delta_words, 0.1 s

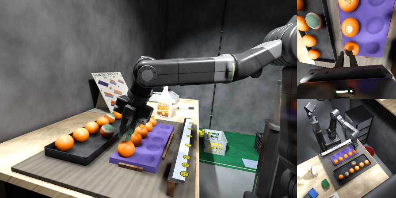R -67 222 491, -29 95 9, 91 30 -28, 16. Base. Camera 319, 1 19 98, 100 -5 0

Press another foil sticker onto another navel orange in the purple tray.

R right 7 down 3 near 2 tipnear 1 tipright 4 B500500500
